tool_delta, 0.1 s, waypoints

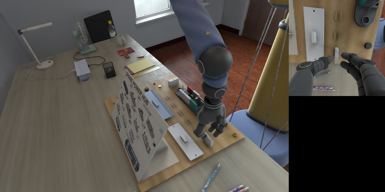R 195 621 438, 6 100 3, 91 -7 41, 22, tips 0 -23 177, 15 22 178, -15 22 179. Camera 707, -9 65 76, 99 13 0

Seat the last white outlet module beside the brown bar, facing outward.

R501500517500501500501t500499500i500500500m500500500
